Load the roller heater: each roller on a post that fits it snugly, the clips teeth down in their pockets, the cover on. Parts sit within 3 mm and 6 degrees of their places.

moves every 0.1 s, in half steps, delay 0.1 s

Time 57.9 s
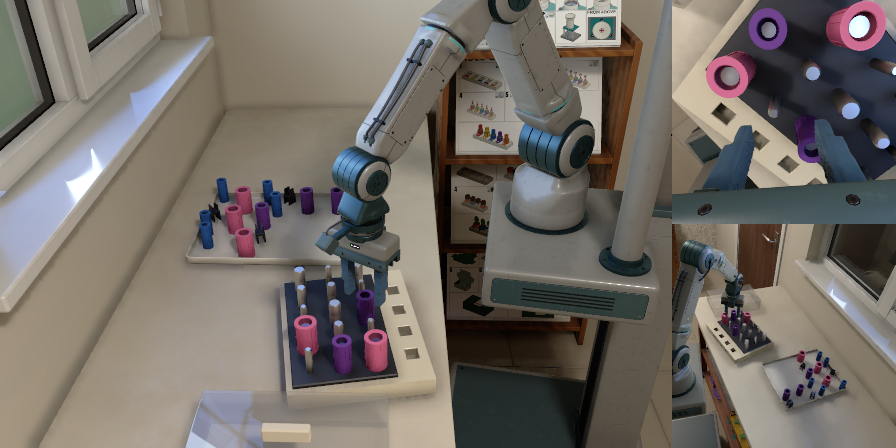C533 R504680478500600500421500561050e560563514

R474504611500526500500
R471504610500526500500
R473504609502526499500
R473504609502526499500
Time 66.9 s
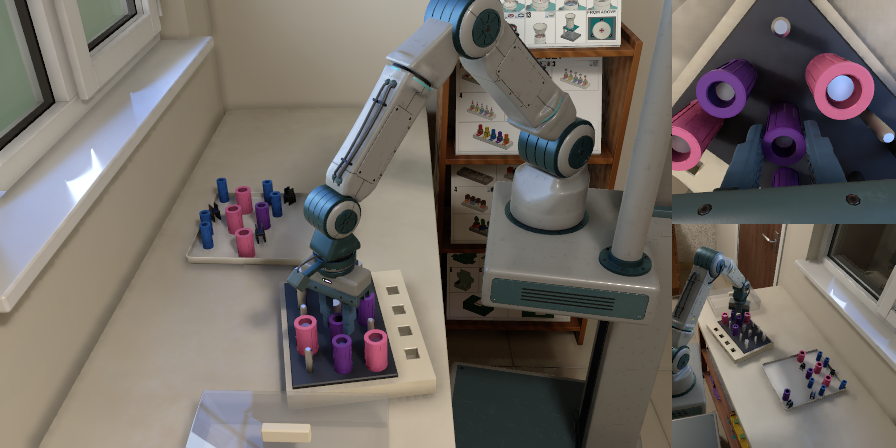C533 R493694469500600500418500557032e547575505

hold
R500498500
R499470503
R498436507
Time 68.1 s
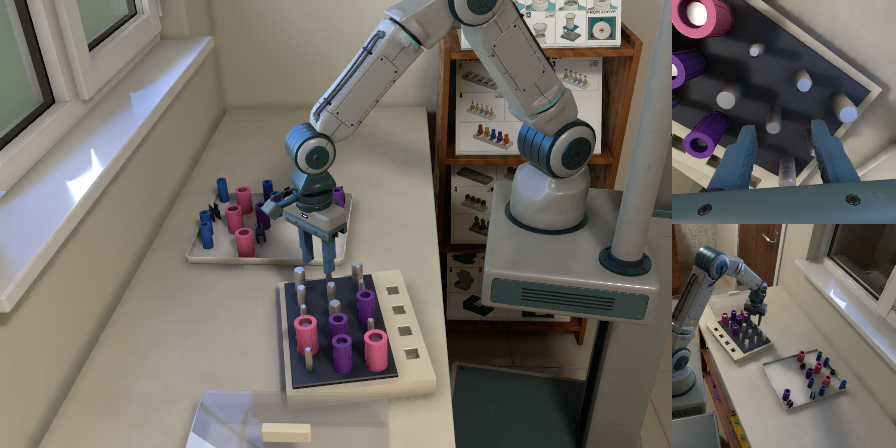C533 R483680502500600499432501573045e549567523

R467504609502524499500
R467504609500524500500
R466504612500526500500
R465504610501526502500
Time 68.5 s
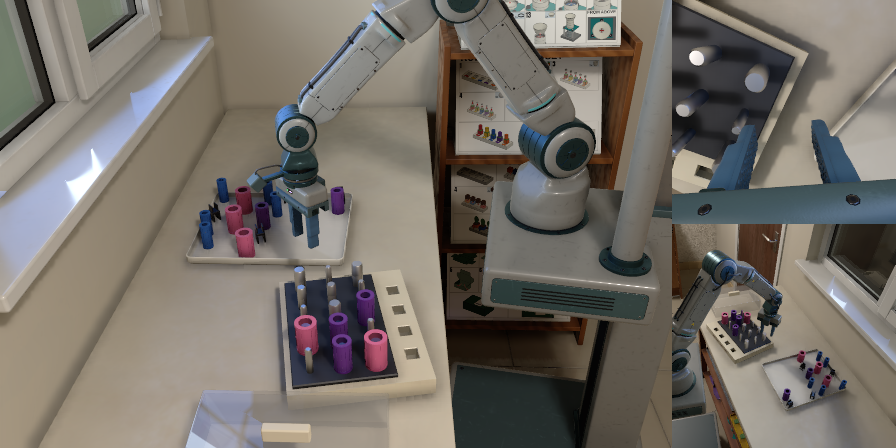C533 R478681522500600500444500583045e546568530

R465504610501524502500e477514531
R467504609500524500500
R467504609500526500500
R467504609500526500500
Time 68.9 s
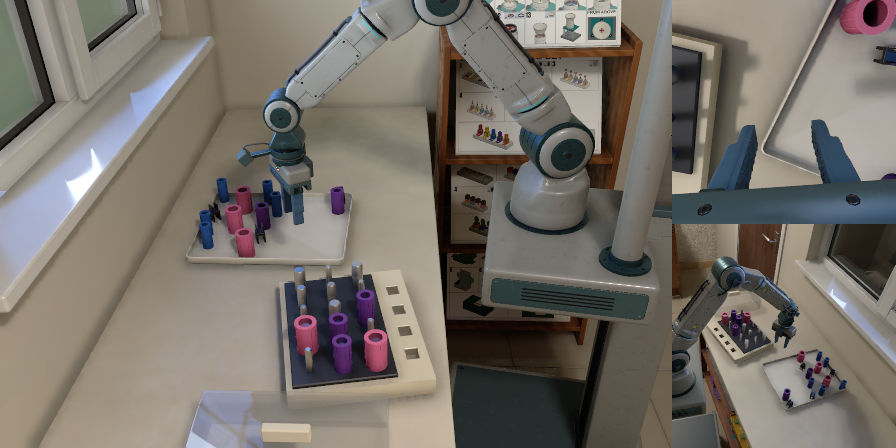C533 R470682548500600500462500593045e539572539

R467504611502524499500
R467504609502524499500
R467504609500524500500
R465504610501524502500
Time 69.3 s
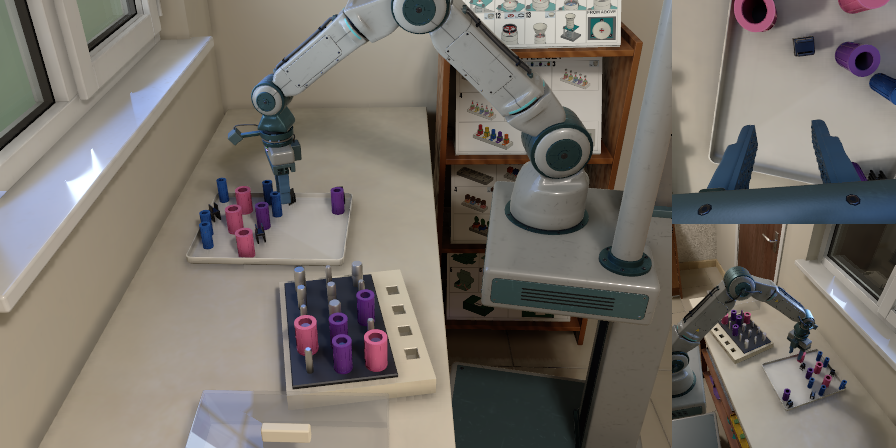C533 R464682569501600500477500597045e534576546

R465504610501524502500
R467504609500522500500
R467508609500522500500
R468516607501520502500
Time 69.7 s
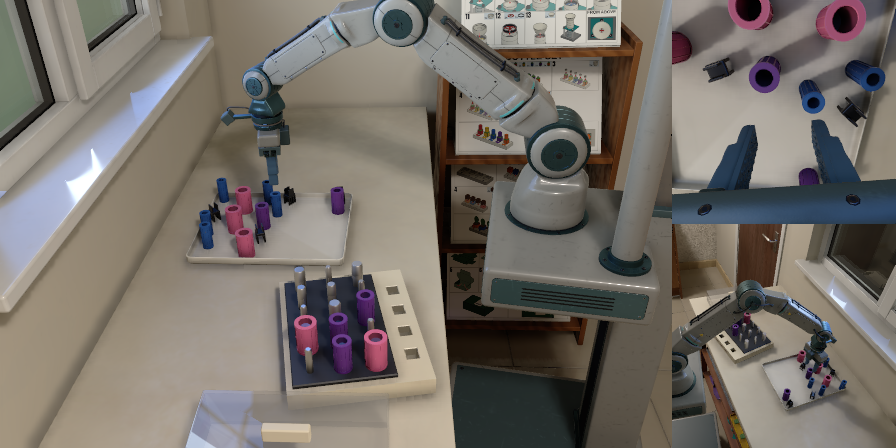C533 R456683595501600500496500600045e526589561

R474534588501516502500
R482550564500512500500
R489542534500508500500
hold
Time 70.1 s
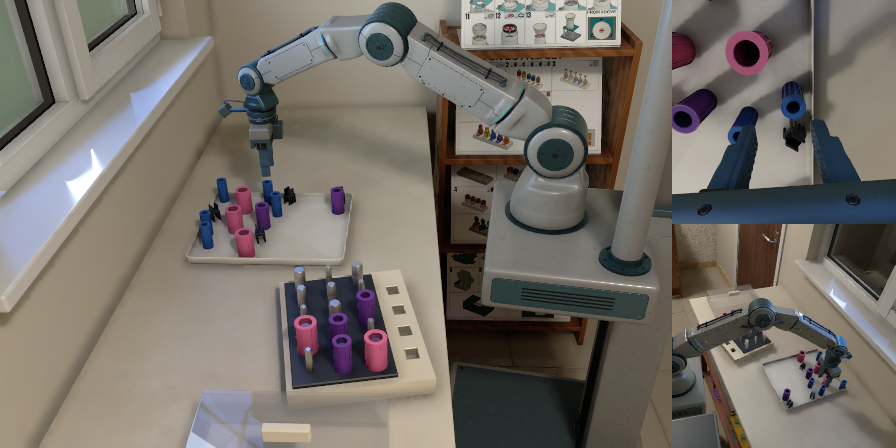C533 R451691612501600500508500600045e521601570

R500500500
hold
R500502500
R497520499
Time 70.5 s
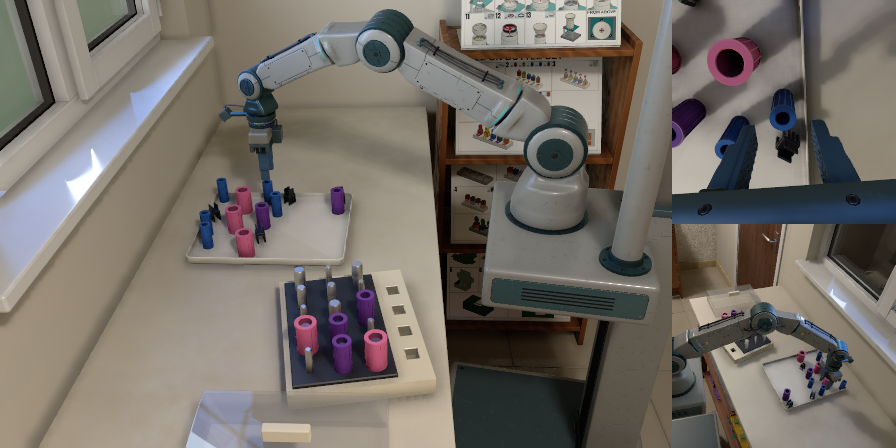C533 R451692612500600500508500600045e521601570

R497544499
R497554499
R500548500
R500528500
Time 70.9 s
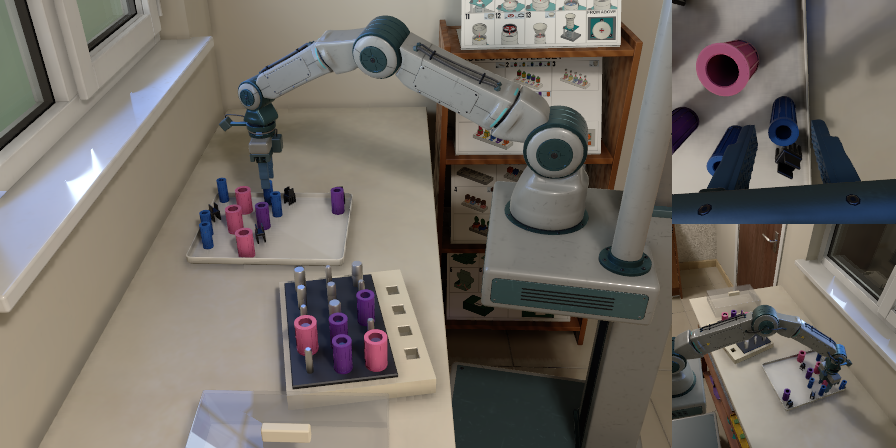C533 R451699612500600500508500600045e519605570

hold
hold
hold
hold
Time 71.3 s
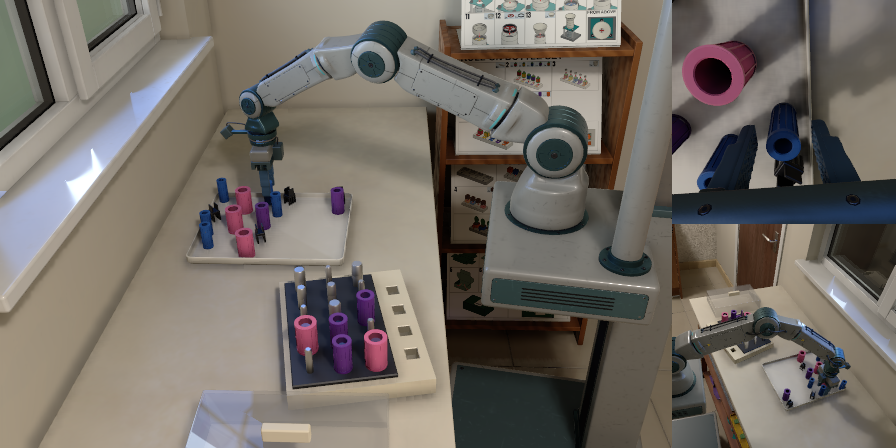C533 R451703612500600500508500600045e519606571

R500500500500500500475
hold
hold
hold
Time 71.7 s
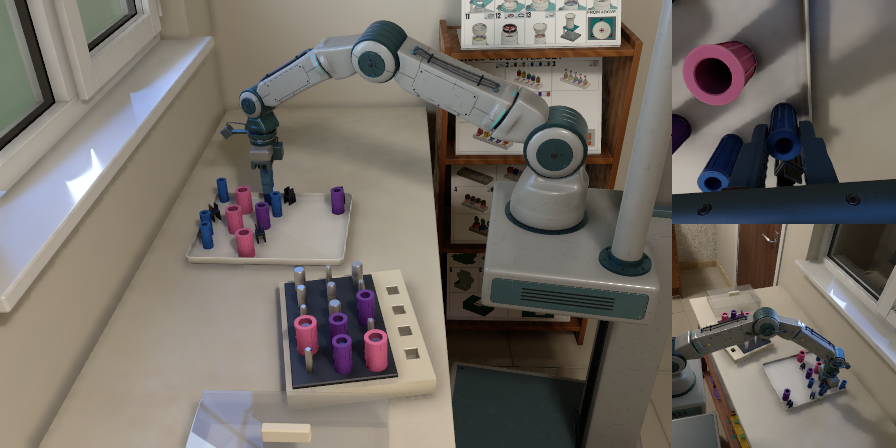C533 R451703612500600500508500600024e519606571

R500498500
R500470500500500500493
R500432500500500500504
R501400496500496500500e519454483
R502392489500490500500
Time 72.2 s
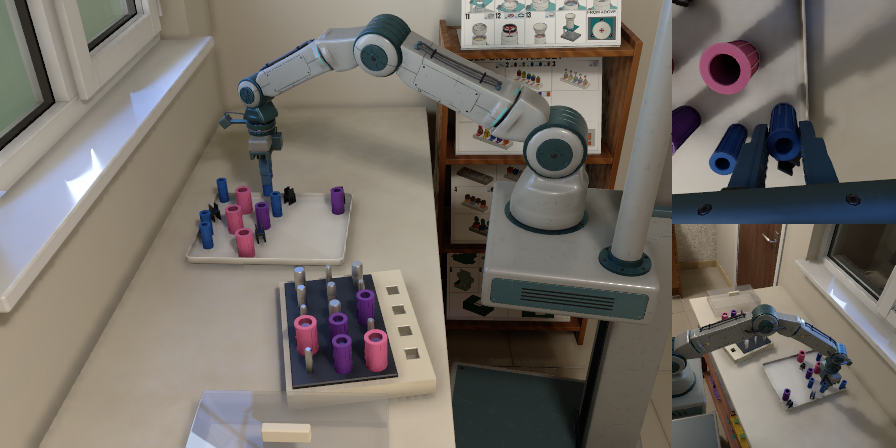C533 R451694612500600500508500600024e520603570

R507400466500486500500
R515414440500484500500
R518440413500482500500
R521466397499480498500
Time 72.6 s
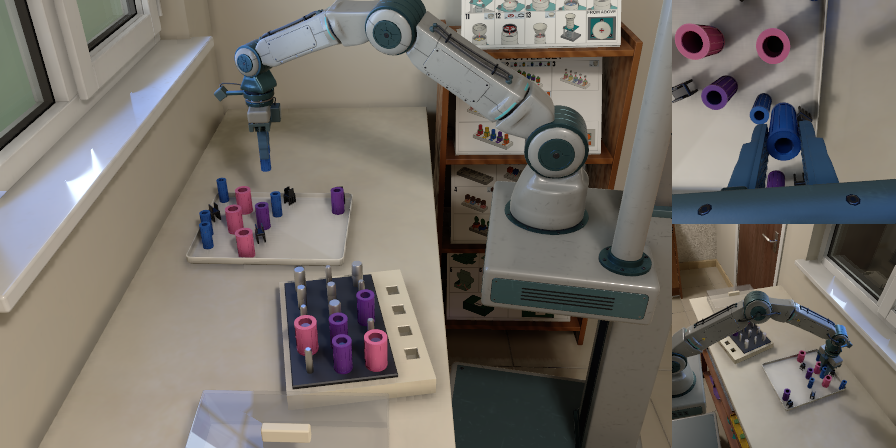C533 R453674603499600500498500600024e526591564

R522486390499480498500
R524496388500480500500
R523500386500480500500
R522500388500480500500
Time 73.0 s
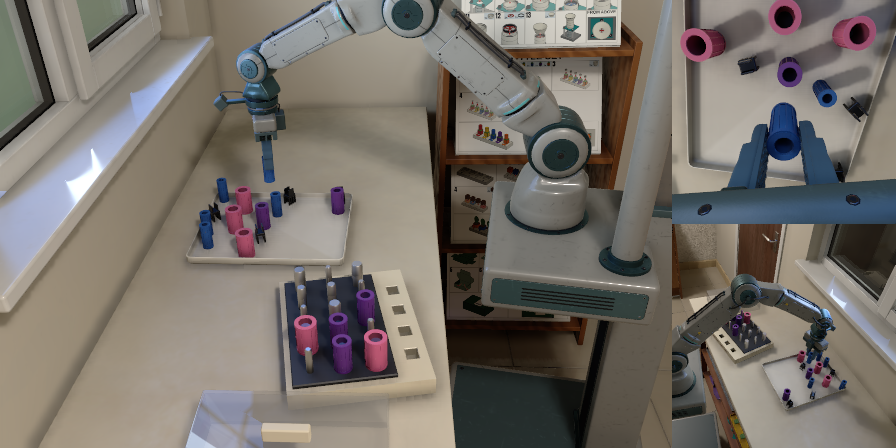C533 R457671579499600500483500599024e532579552

R522500388500480500500
R524500388499480498500
R524498388499478498500
R522500388500478500500
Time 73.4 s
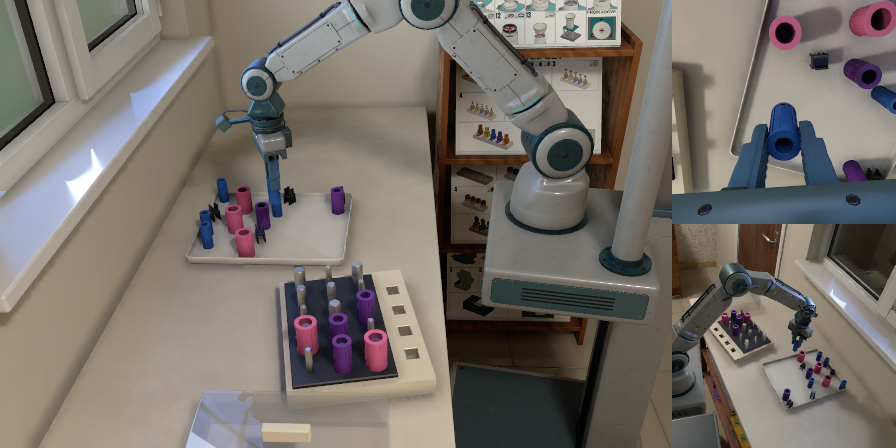C533 R461671556500600500469500595024e538573543

R522500388500478500500
R524500388500478500500e519488453
R524500388500480500500
R522500388500480500500
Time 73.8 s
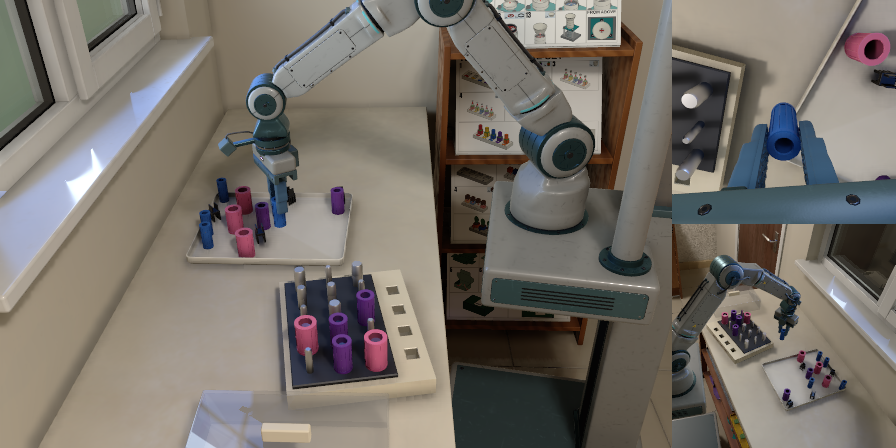C533 R466671529500600500452499588024e543569531

R522498388499478498500
R522500390499478498500
R524500388498480501500
R524500388498480501500
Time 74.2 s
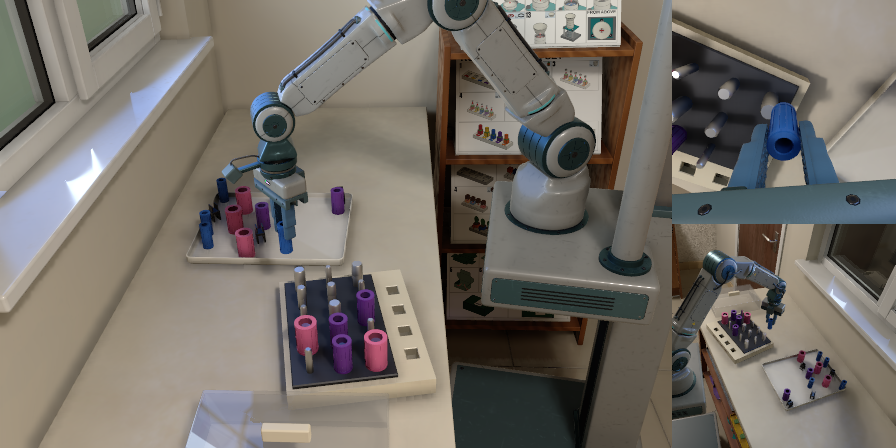C533 R471672506500600500439500579024e545569523

R524498388500480500500
R522500390500480500500
R522500388500480500500
R522500390500482500500
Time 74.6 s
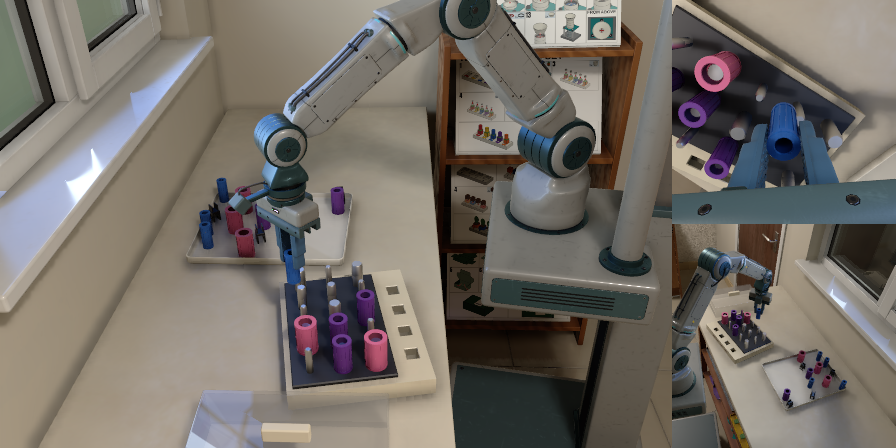C533 R475671485500600500430500571024e546571516

R524502388500482500500
R522506390498482501500
R521516403498484501500
R517528422500486500500
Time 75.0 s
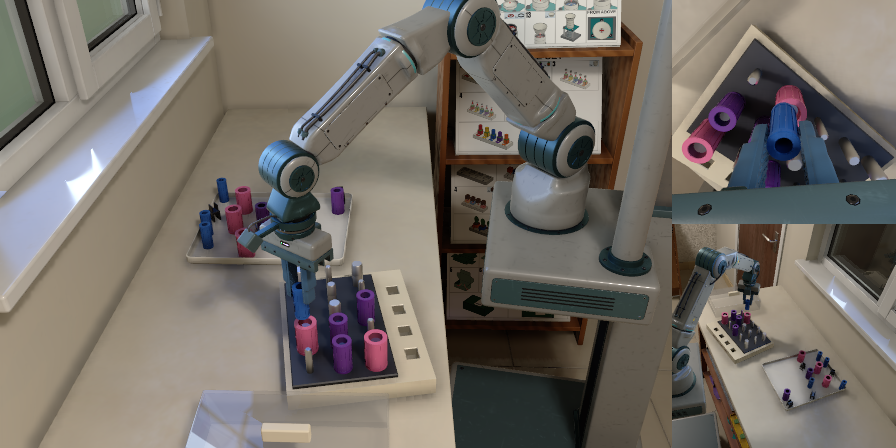C533 R479672462500600500421500561024e546575507

R509524452
hold
R500500500498500501500
hold
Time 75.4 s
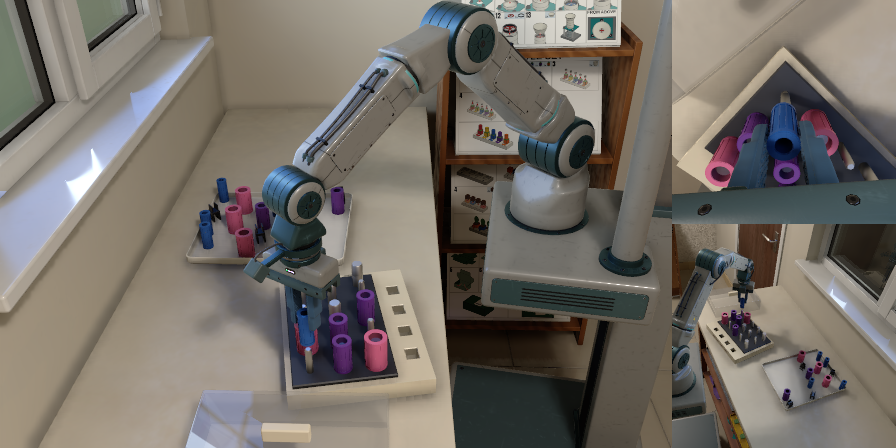C533 R481676453500600500418500557024e544579501

hold
R501512502e501504491
R499526503
R499538503
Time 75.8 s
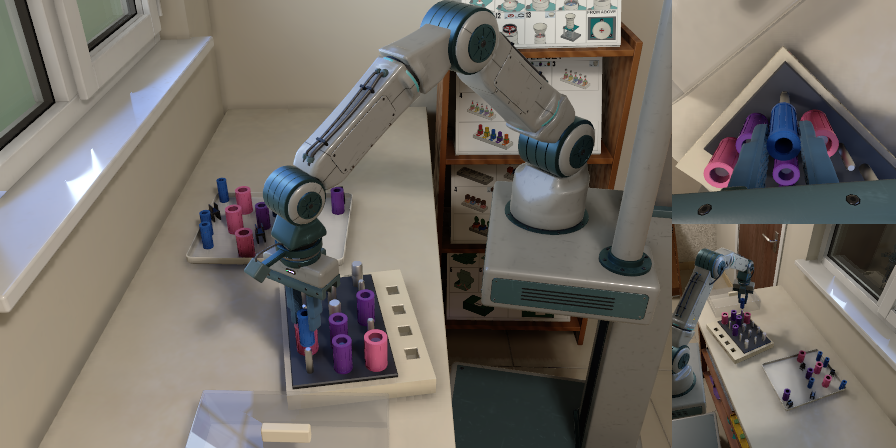C533 R481679453500600500418500557024e544580500

R499542503
R501552502
R502560499
R500552500
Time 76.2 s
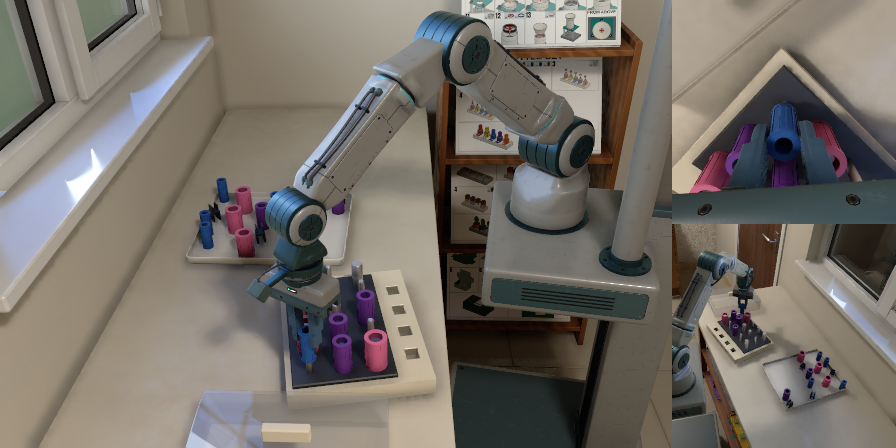C533 R481689453500600500418500557024e541584498

R500532500
R500514500
hold
hold
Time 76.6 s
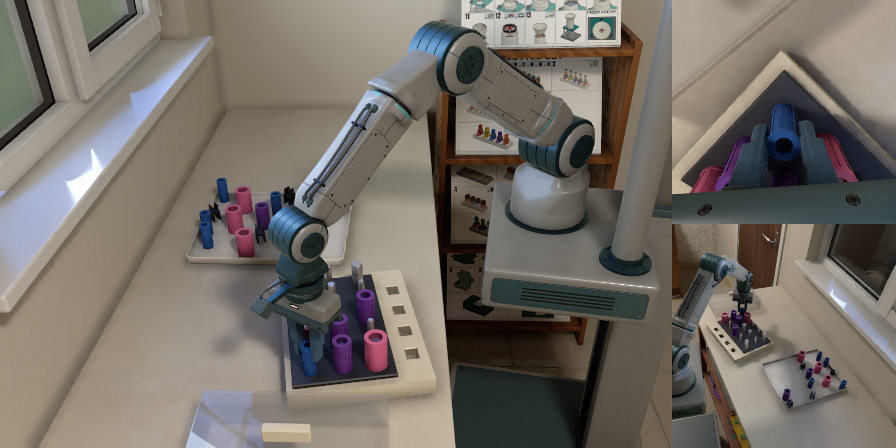C533 R481693453500600500418500557024e540586497

R500500500
hold
hold
hold
R500500500500500500515
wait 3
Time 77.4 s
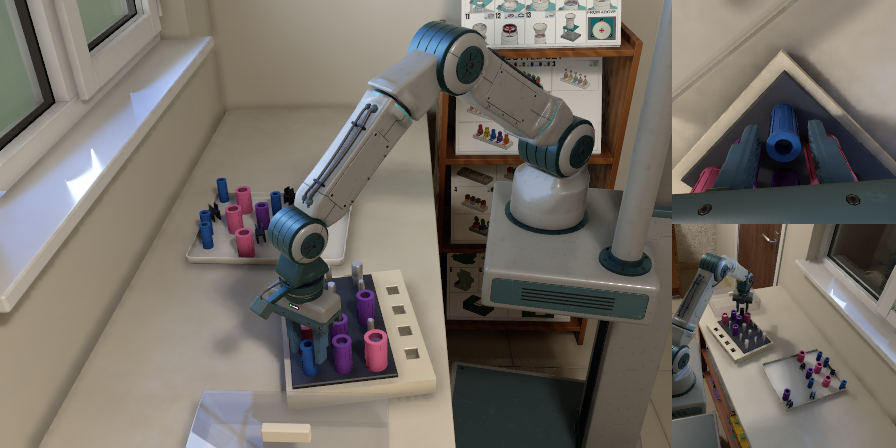C533 R481694453500600500418500557039e540586497

R500492500
R499460503
R498432513
R493430547500506500500
R486450581500512500500
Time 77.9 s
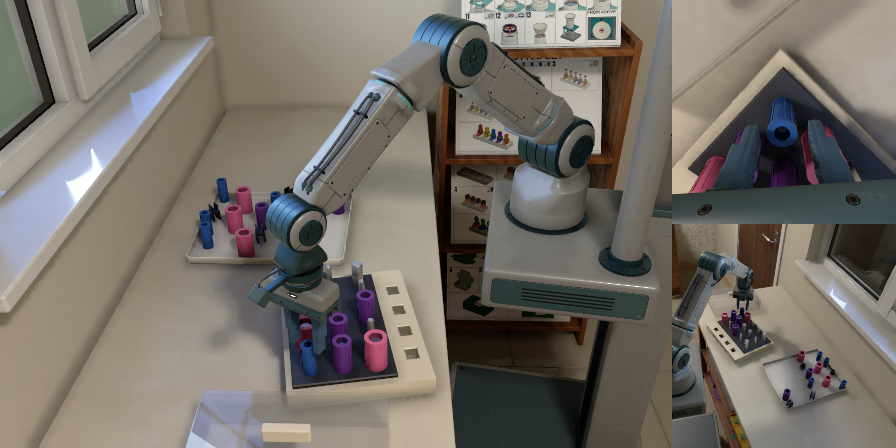C533 R481684455499600500418500557039e543580501

R479474603500516500500
R481492609500516500500
R481502609499518498500
R480502611499520498500
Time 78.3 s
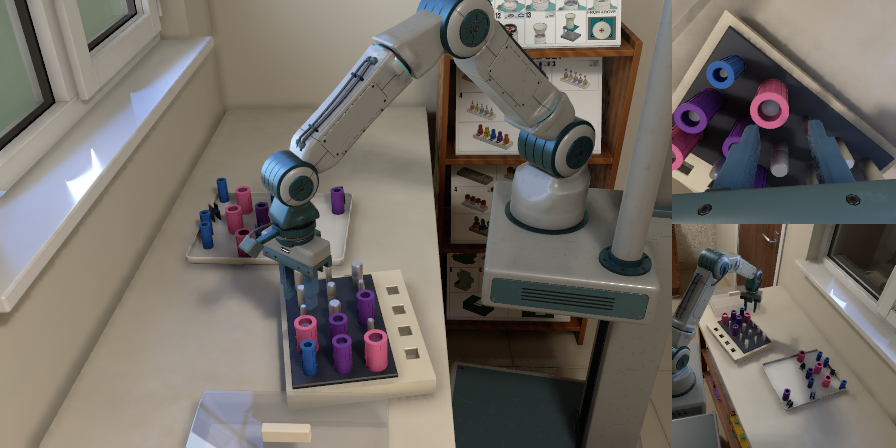C533 R477680474499600500424500565039e544575509

R478504612502520499500
R480504611503520501500
R482504610500520500500
R480502611500520500500
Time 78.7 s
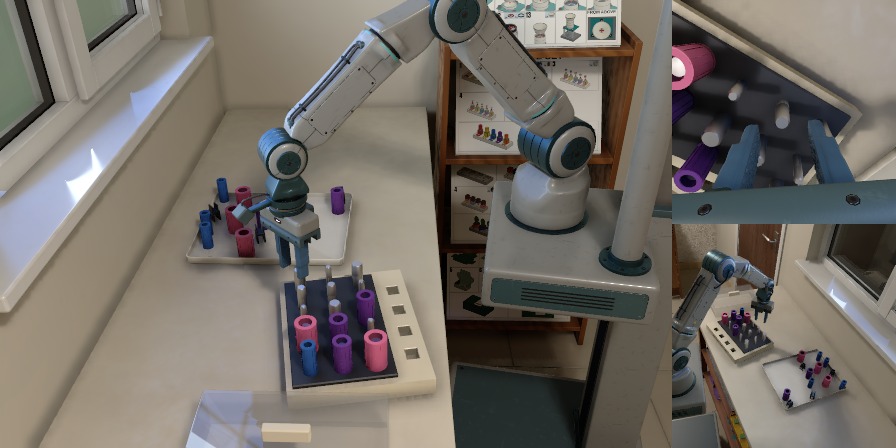C533 R473680500500600500436500577039e542572522

R478502612500520500500
R479504609500520500500
R480504611500522500500e489504534
R480504611500522500500
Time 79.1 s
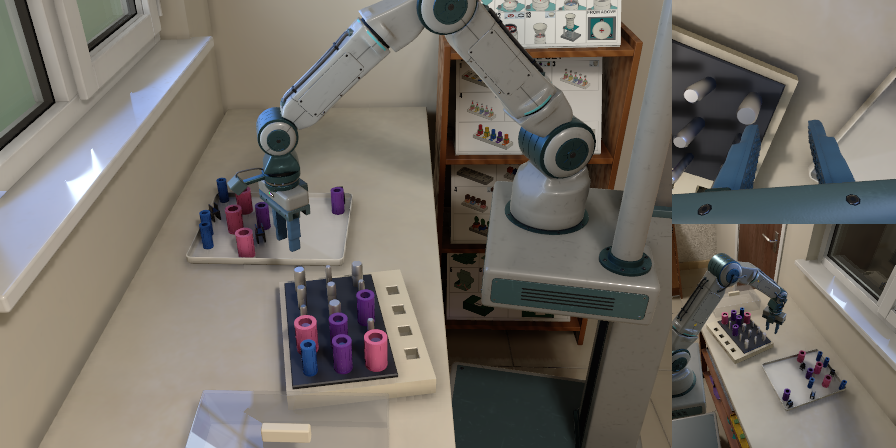C533 R470681520500600500446500584039e541572529

R481504609502520499500
R480504611502520499500
R480504611500520500500
R480504611500520500500
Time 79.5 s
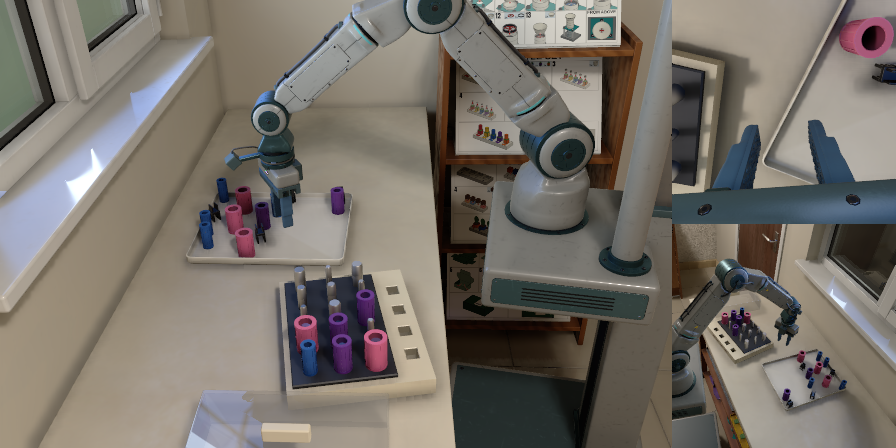C533 R465682547500600500461500592039e537574539

R480504611500520500500
R480504611501520502500
R480504611501520502500
R481504609500520500500
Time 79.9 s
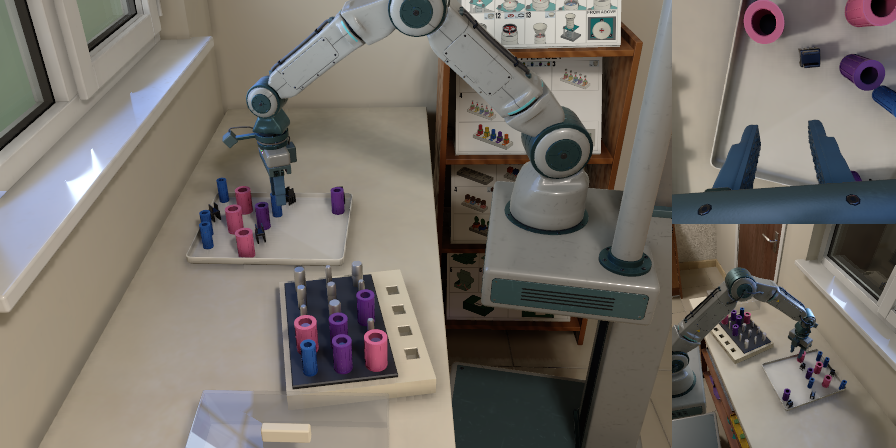C533 R461683570500600500475500597039e532579549

R481512609500518500500
R482522604500516500500
R486540581500512500500
R490548555500510500500
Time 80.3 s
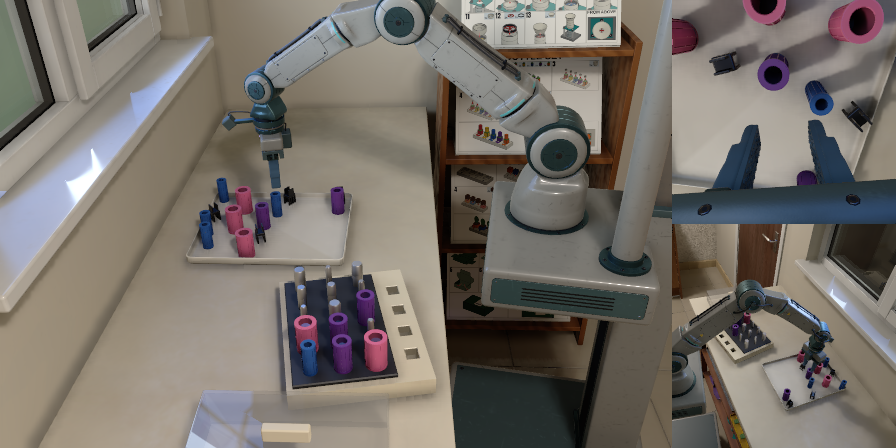C533 R458686592500600500488500599039e527587560

R494534525
hold
hold
hold
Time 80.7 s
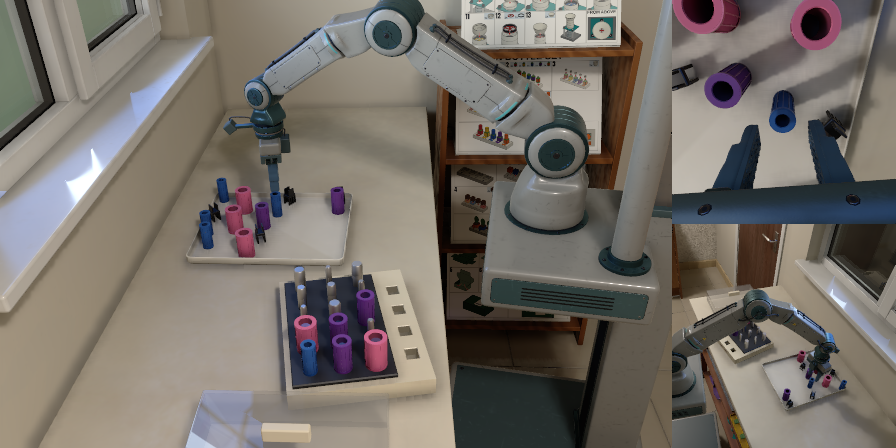C533 R457692597500600499491501600039e525591562

hold
R500504500
R500524500
R500548500
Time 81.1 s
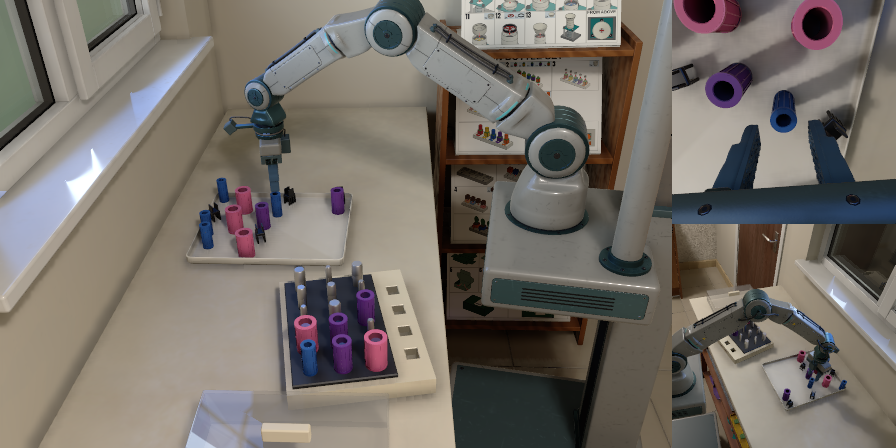C533 R457693597500600500491500600039e525591562

R500554500
R500544500
R500524500
hold
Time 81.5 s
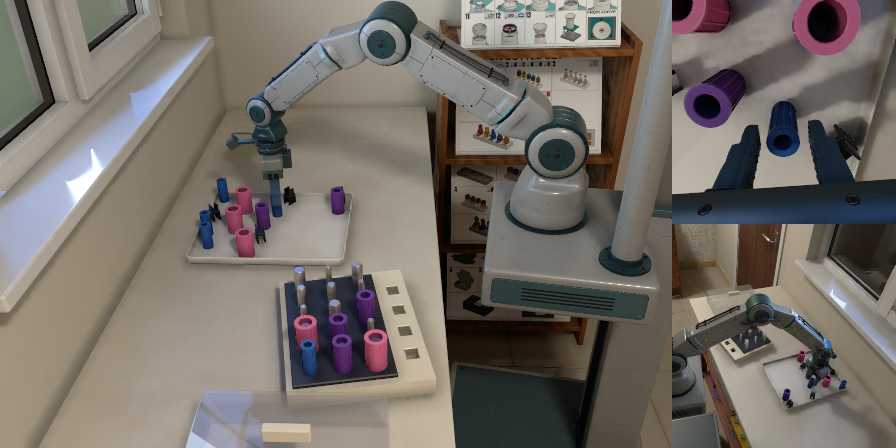C533 R457703597500600500491500600039e522596563

hold
hold
R499500498
hold
hold
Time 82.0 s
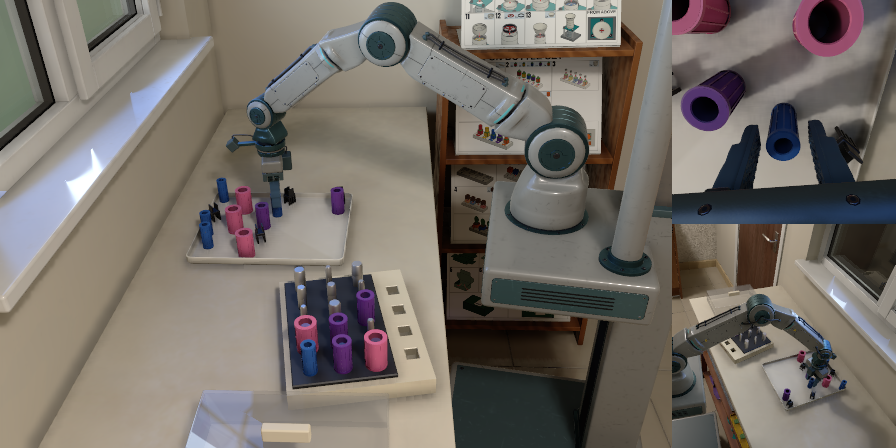C533 R457703597500600500491500600039e522596563

hold
R500500500503500501480
hold
R501500497500500500500
hold
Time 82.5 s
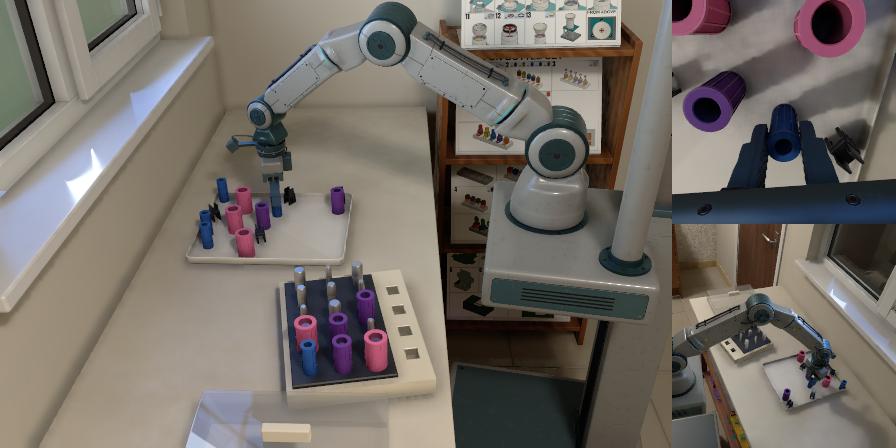C533 R457703596500600501491499600025e522596563

R500494500
R500462500500500500492
R500426500
R503398497500494500500e528452484
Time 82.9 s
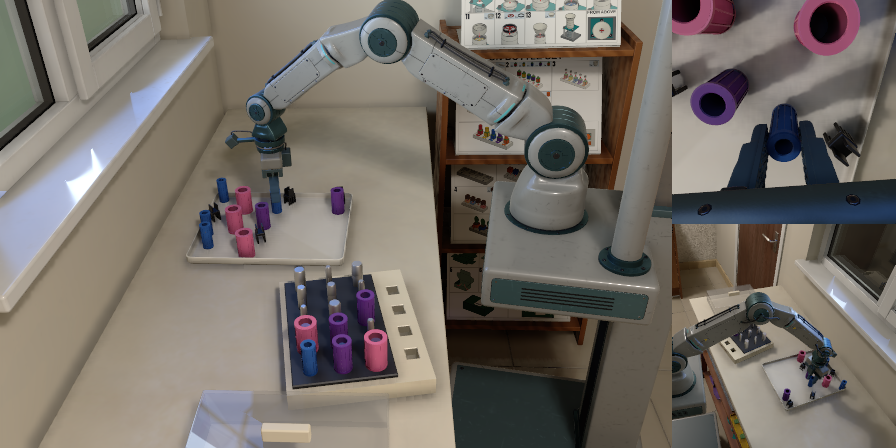C533 R457695596500600500491500600025e524592562

R506392487500488500500
R514402463500484500500
R525420438500482500500
R534446416499480498500
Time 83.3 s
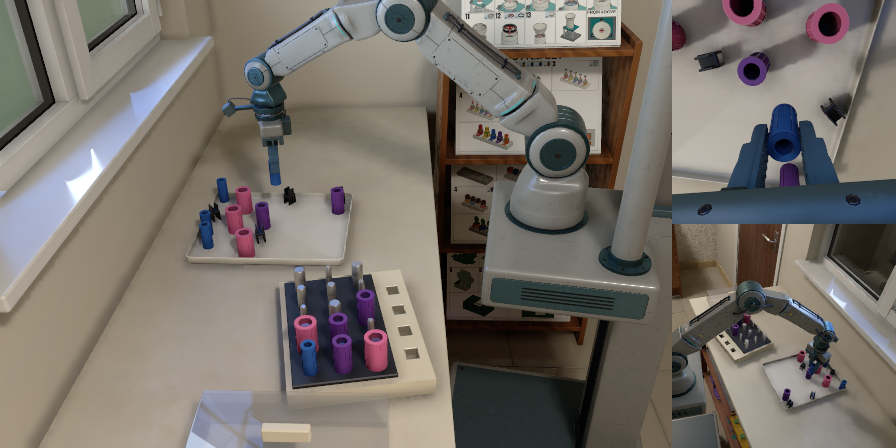C533 R460675589499600500480499598025e533579556

R540468403499480498500
R542488398500480500500
R543496395500478500500
R545500393499478498500
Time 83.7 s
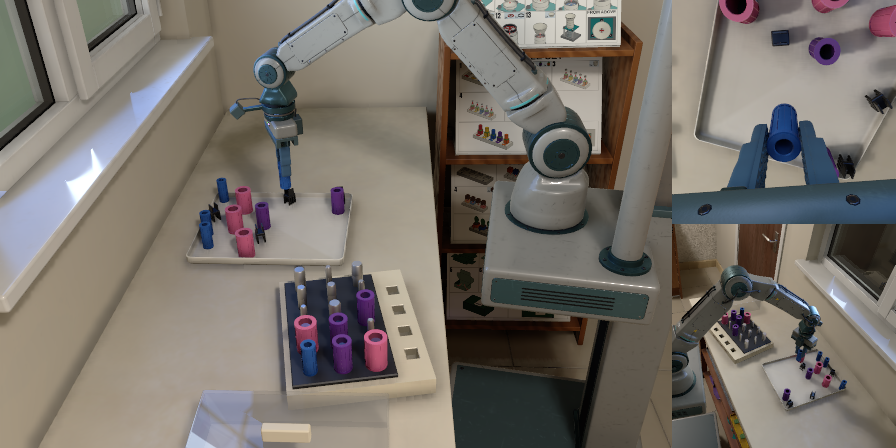C533 R467671571499600500468499595025e540572549

R543500395499478498500
R543500395500478500500
R543500395500478500500
R543500395500478500500
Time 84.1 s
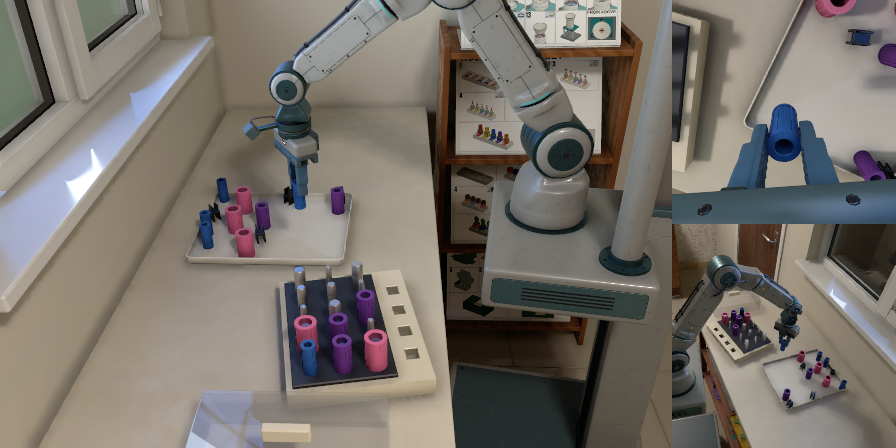C533 R476671549499600500453499588025e548565541

R543500395499476498500
R543500395499476498500
R543500395500478500500
R543500395500478500500
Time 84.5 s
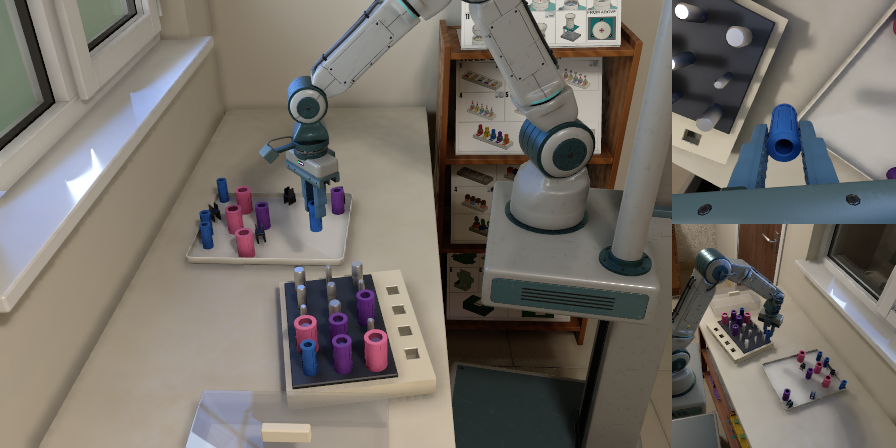C533 R486672524500600501437499578025e556561533

R543498395500478500500
R543500395499478498500
R543500395500478500500
R543500395500480500500
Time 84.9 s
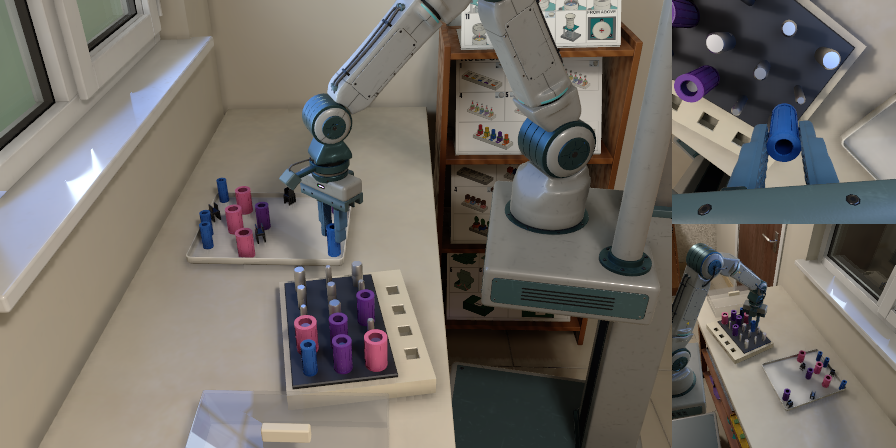C533 R495672502500600501425499566025e560560526

R543500395498480501500e514502461
R543502395497480499500
R542506398499482498500
R536518411500484500500
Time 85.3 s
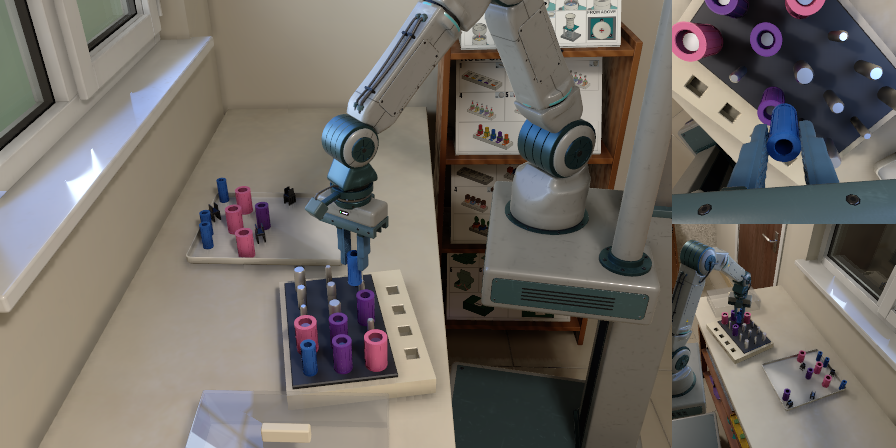C533 R502672482500600500417500556025e562560520

R528530430500486500500
R516522462
hold
R500498500498500501500
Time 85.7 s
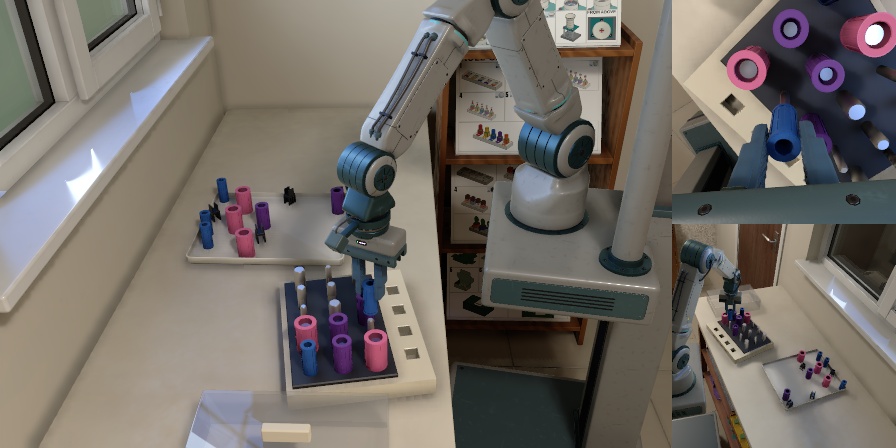C533 R507676470500600501413500550025e560563513

hold
R500502500
R499516503
R499532503
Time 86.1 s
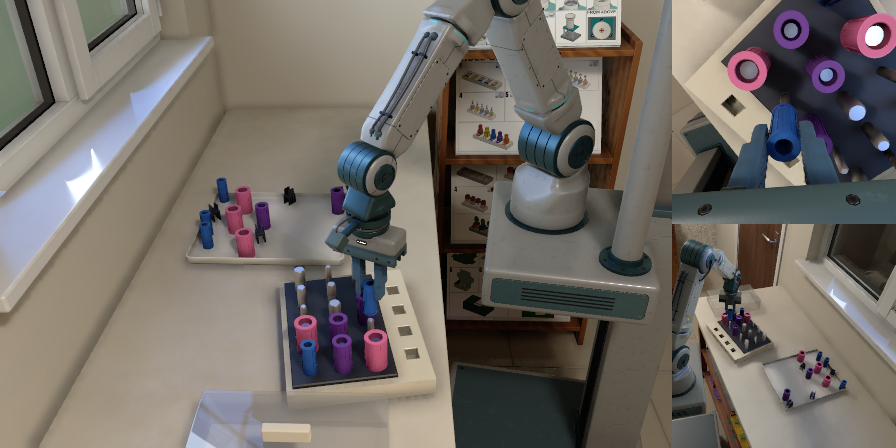C533 R507677470500600500413500550025e560563513

R500540500
R500544500
R501552502
R501560502
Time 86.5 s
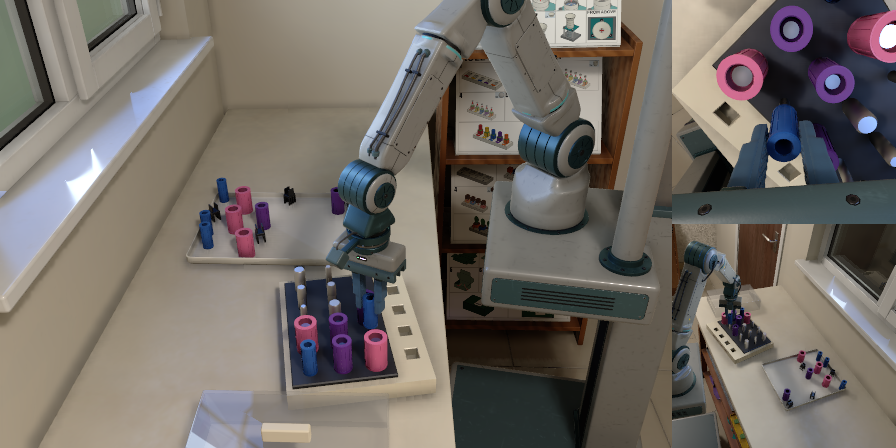C533 R507687470500600500413500550025e555567510

R500548500
R500530500
R500512500
hold
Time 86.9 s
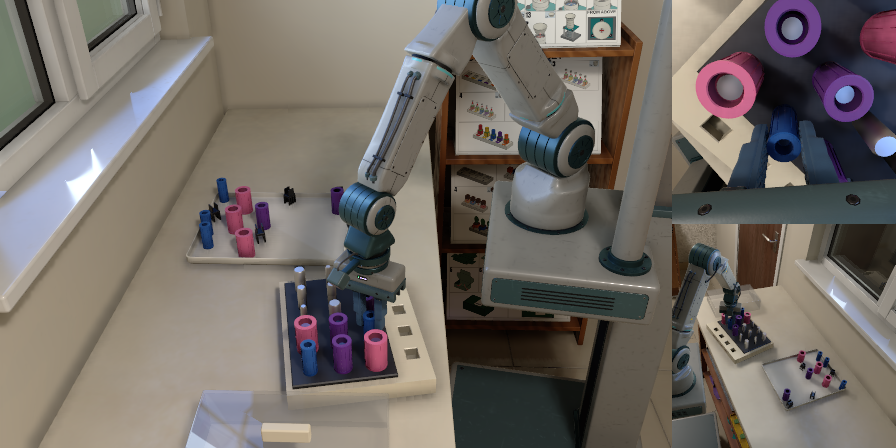C533 R507694470500600500413500550025e552570508

hold
R500500500
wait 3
R500500500500500500528
hold
hold
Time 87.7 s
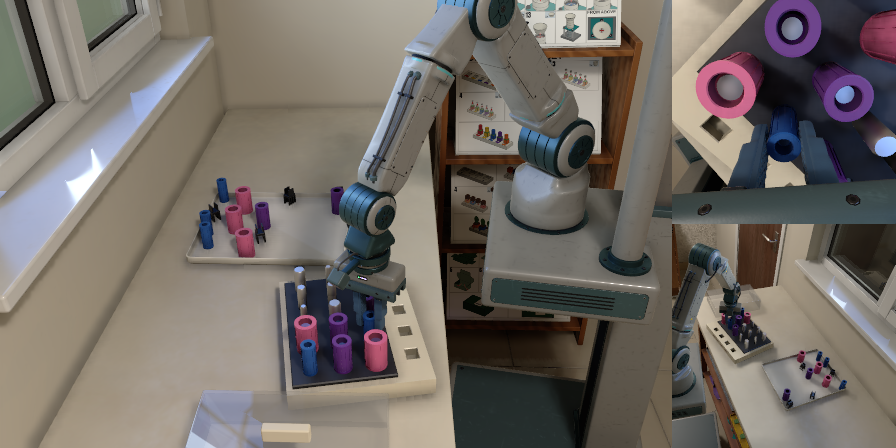C533 R507694470500600500413500550033e552570508

hold
R500488500
R499456503
R490432514500502500500
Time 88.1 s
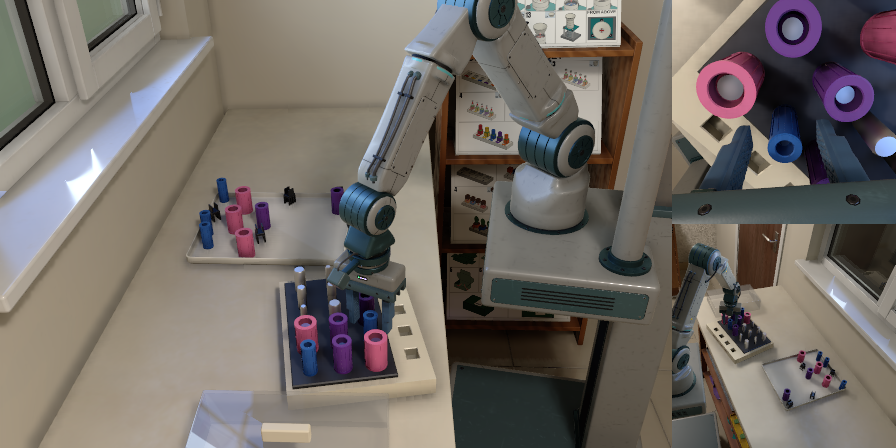C533 R507692470500600500413500550053e554568509

R470434540500506500500
R449454565500512500500
R437478580500516500500
R435494587500520500500
